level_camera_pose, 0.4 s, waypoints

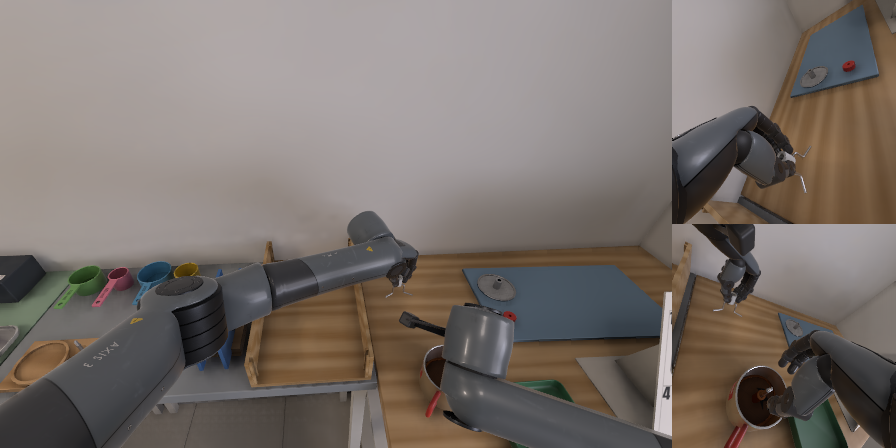R 223 522 327, 2 100 3, 58 -4 81, 46, tips 17 15 124, 26 78 125, 6 78 124, -13 41 67. L 159 562 545, 2 100 2, -75 3 -66, 9, tips 17 -32 123, 24 -57 124, 6 -58 124, -14 -43 57. Base. Camera 649, 0 59 81, 100 0 0
R556631332502600503558496581046t500500500i500500500m500500500r500500500 L540640386502600502425503434009t500500500i500500500m500500500r500500500 B500500500

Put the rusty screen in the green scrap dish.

R556632333502600503558496582046 L540640386502600502425503434000t502487496i500506498m500507497
